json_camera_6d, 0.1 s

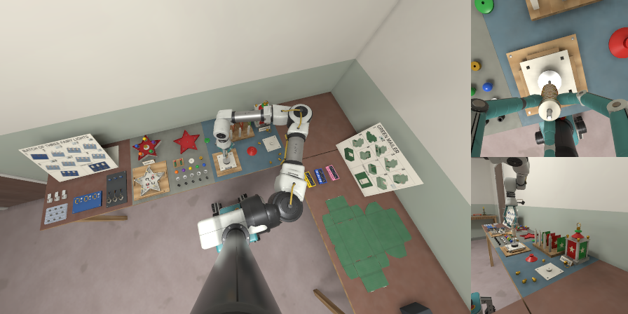R -67 -26 1033, 0 37 93, 87 46 -18, 22, tips 0 -17 199, 16 8 199, -14 9 199. Base. Camera 1148, 0 -36 -93
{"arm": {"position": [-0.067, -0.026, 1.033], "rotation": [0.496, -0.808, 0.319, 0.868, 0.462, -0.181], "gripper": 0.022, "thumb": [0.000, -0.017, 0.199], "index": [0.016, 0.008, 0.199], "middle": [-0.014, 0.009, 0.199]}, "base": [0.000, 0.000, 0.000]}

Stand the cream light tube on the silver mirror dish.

{"arm": {"position": [-0.067, -0.016, 1.059], "rotation": [0.496, -0.808, 0.318, 0.868, 0.462, -0.179], "gripper": 0.007, "thumb": [0.000, -0.006, 0.196], "index": [0.002, 0.000, 0.194], "middle": [-0.001, 0.000, 0.193]}, "base": [0.000, 0.000, 0.000]}
